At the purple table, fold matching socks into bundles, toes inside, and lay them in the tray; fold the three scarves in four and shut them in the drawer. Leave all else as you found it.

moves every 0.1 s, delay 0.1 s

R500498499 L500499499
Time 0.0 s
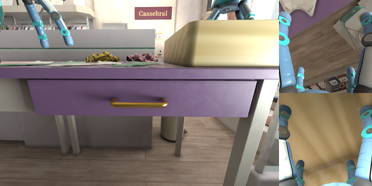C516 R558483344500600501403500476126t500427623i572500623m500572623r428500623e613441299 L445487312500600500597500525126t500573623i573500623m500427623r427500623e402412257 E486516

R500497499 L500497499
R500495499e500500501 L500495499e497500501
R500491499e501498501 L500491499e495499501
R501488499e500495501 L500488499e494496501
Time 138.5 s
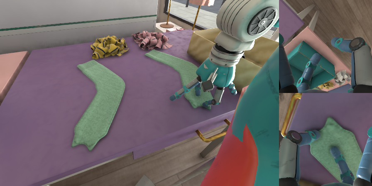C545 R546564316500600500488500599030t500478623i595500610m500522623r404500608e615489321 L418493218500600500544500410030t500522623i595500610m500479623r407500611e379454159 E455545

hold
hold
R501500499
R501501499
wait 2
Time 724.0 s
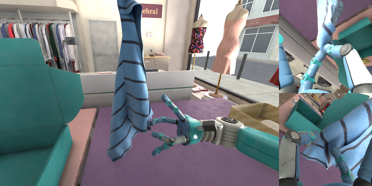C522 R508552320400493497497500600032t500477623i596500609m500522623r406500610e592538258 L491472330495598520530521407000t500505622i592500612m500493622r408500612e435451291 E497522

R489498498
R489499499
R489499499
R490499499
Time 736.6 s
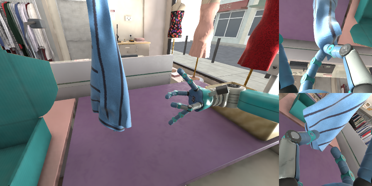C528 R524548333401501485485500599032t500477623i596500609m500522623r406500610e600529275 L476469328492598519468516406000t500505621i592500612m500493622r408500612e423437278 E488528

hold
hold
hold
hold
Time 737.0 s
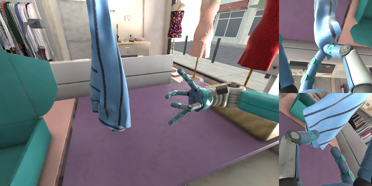C528 R524548333401501485485500599032t500477623i596500609m500522623r406500610e600529275 L476469328492598519468516406000t500505621i592500612m500493622r408500612e423437278 E488528

hold
hold
hold
hold
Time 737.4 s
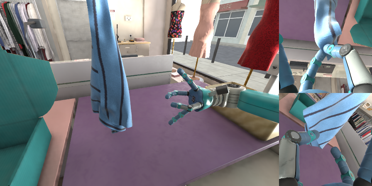C528 R524548333401501485485500599032t500477623i596500609m500522623r406500610e600529275 L476469328492598519468516406000t500505621i592500612m500493622r408500612e423437278 E488528

hold
hold
hold
hold
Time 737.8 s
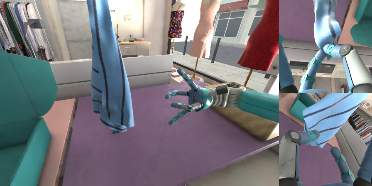C528 R524548333401501485485500599032t500477623i596500609m500522623r406500610e600529275 L476469328492598519468516406000t500505621i592500612m500493622r408500612e423437278 E488528

hold
R495500490500505500500t500493500m500507500
R489501481500511501500t500491500m500509500
R488501476500513501500
R488500476500513501500
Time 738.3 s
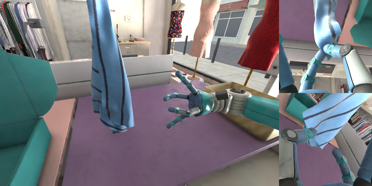C528 R520548328400500496496499600044t500471623i596500609m500528623r406500610e603532269 L476469328492598519468516406000t500505621i592500612m500493622r408500612e423437278 E488528

R488500478500513501500
R488501478499513501500e506510467
R487501477500513501500e504509468
R487501477500513501500
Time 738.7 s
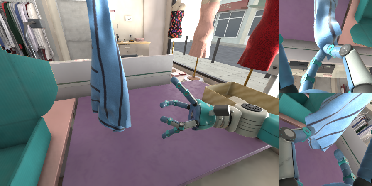C528 R515549319401499516516500599050t500469623i596500609m500531623r406500610e607537253 L476469328492598519468516406000t500505621i592500612m500493622r408500612e423437278 E488528

R488500478500512501500
R488501478500512501500
R487501477500513501500
R488501479500512501500
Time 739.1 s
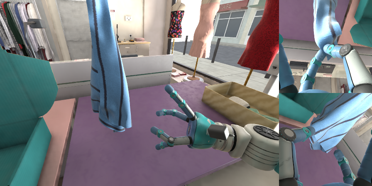C528 R510550310406498534534500594050t500468623i596500609m500531623r406500610e606541239 L476469328492598519468516406000t500505621i592500612m500493622r408500612e423437278 E488528

R493500487500507500500
hold
R500499499500500500500
R500499500
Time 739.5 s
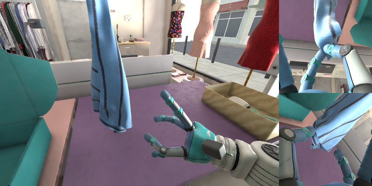C528 R507550306410497543543500590050t500468623i596500609m500531623r406500610e604542230 L476469328492598519468516406000t500505621i592500612m500493622r408500612e423437278 E488528

hold
hold
hold
hold
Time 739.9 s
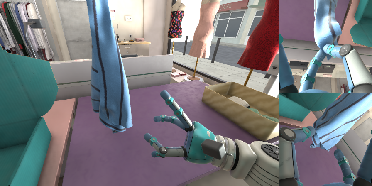C528 R507550306410497543543500590050t500468623i596500609m500531623r406500610e604543230 L476469328492598519468516406000t500505621i592500612m500493622r408500612e423437278 E488528

R492500503
R483501507
R480502510
R480502510
